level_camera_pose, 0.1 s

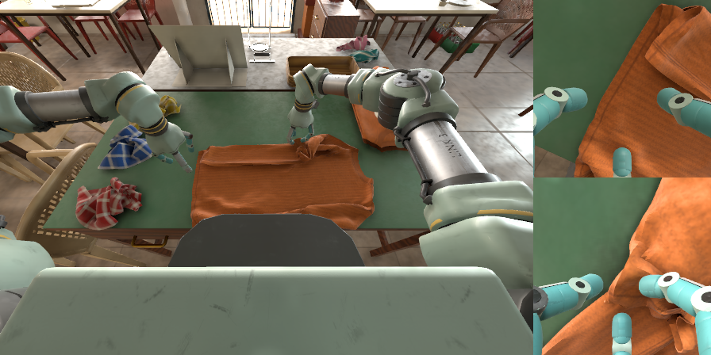R 125 543 528, 0 100 -1, 28 0 -96, 36, tips 0 -27 146, 22 13 145, -22 12 145. L -271 458 353, 0 99 11, 42 -10 90, 68, tips 0 42 147, 36 -21 147, -37 -21 147. Base. Head 0 58. Camera 1388, 0 85 53, 100 0 0
R531636382500600499528500404036t500500500i500500500m500500500 L432615338500599511542490590068t500500500i500500500m500500500 B500500500 E500500

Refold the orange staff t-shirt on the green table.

R531639382500600500528500404043t500497501i504502501m496502501 L432615338500599511542490590069 E499499
